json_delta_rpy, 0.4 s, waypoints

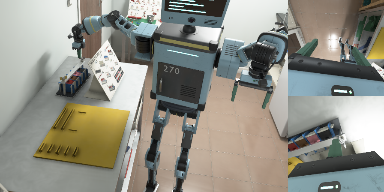R -191 -803 168, -2 0 -100, -100 -1 2, 0. L 479 355 506, 0 0 -100, 0 -100 0, 110. Base. Camera 1564 243 1130, -81 -24 -54, -33 94 7

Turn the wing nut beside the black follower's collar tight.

{"right": {"position": {"x": -34.8, "y": -3.7, "z": -0.2}, "rotation": {"roll": 0.0, "pitch": 0.1, "yaw": -1.3}}, "left": {"position": {"x": -0.5, "y": -0.5, "z": -0.7}}, "base": {"forward": 0.6, "left": -0.2, "turn_left": 0.0}}
